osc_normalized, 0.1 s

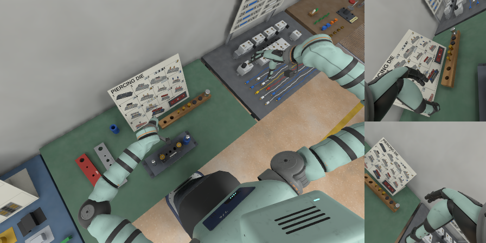R 376 -441 1303, 0 0 -100, 100 0 0, 81, tips 13 -10 103, 20 89 104, 5 90 105. L 499 7 1036, 0 0 -100, -80 60 0, 51, tips 13 -7 104, 20 -71 105, 6 -71 105. Base. Camera 243 118 1844, 24 -28 -93, -61 -79 8

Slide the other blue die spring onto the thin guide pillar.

[0.000, 0.000, 0.000, 0.000, 0.000, 0.000, -1.00, 0.000, 0.000, 0.000, 0.000, 0.000, 0.000, 0.000, 0.000, 0.000, 0.103, 0.096, -0.015, 0.001, -0.006, 0.091, -0.27, 0.000, 0.000, 0.000, 0.000, 0.000, 0.000, 0.000, 0.000, 0.000, 0.000, 0.000, 0.000]
